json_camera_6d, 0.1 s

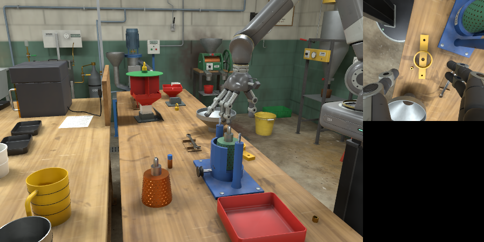R 226 -24 1155, -1 95 31, -88 14 -45, 116, tips 0 -74 176, 30 65 178, 0 65 178, -30 125 157. Camera 486, 0 -95 -30
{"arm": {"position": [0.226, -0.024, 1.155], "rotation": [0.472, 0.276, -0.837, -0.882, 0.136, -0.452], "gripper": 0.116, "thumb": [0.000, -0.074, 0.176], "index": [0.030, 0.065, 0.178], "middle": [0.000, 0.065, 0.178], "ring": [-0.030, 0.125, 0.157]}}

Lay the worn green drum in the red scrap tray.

{"arm": {"position": [0.221, -0.063, 1.128], "rotation": [0.472, 0.271, -0.839, -0.882, 0.139, -0.451], "gripper": 0.098, "thumb": [0.000, -0.066, 0.175], "index": [0.030, 0.053, 0.178], "middle": [0.000, 0.053, 0.178], "ring": [-0.030, 0.124, 0.156]}}
